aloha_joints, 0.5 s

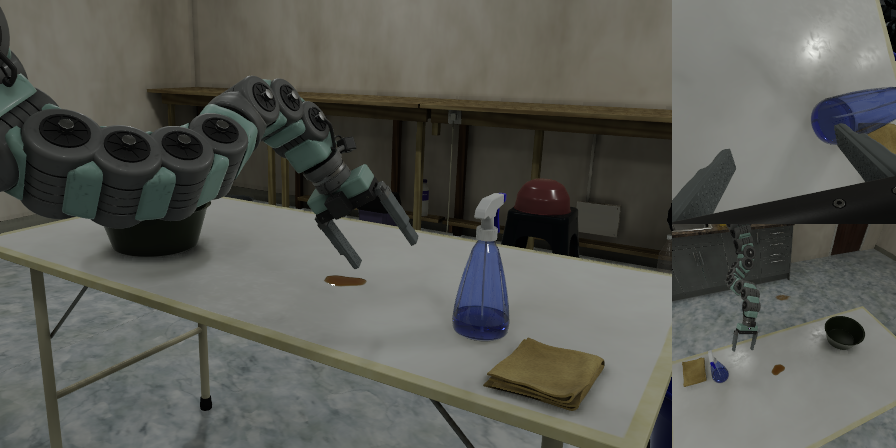R joints -17 7 30 24 30 -32 -1, 718 -196 133, 41 -41 -81, 11 -86 49, 107. Torso joints 285. Camera -207 -721 453, 80 54 -25, 56 -83 1
[-0.288, 0.129, 0.528, 0.410, 0.525, -0.559, -0.022, 0.98, 0.285]

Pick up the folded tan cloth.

[-0.020, 0.106, 0.508, 0.449, 0.549, -0.538, 0.263, 0.69, 0.285]
